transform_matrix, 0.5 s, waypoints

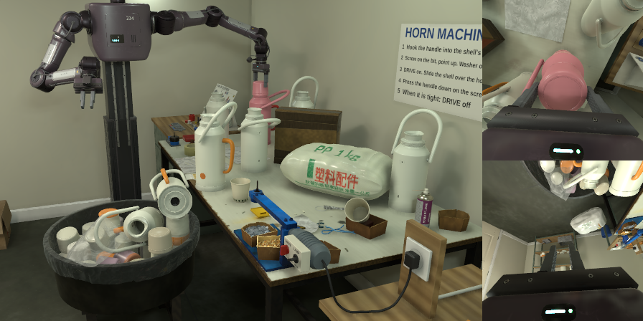R 502 -245 383, 67 -23 -71, 31 95 -2, 24. L 72 788 355, 0 -1 -100, -99 -11 0, 91. Base. Camera 2393 -492 712, -85 43 -30, 44 90 0
right matrix: -0.679 0.307 0.667 0.502 0.206 0.951 -0.229 -0.245 -0.705 -0.018 -0.709 0.383; gripper: 0.024
left matrix: 0.108 -0.994 -0.002 0.072 -0.994 -0.108 -0.009 0.788 0.009 0.003 -1.000 0.355; gripper: 0.091
base: 0.000 0.000 0.000

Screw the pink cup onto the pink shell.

right matrix: -0.679 0.307 0.667 0.502 0.205 0.952 -0.229 -0.245 -0.705 -0.019 -0.709 0.383
left matrix: 0.104 -0.995 -0.005 0.072 -0.995 -0.104 -0.003 0.789 0.002 0.005 -1.000 0.350; gripper: 0.087
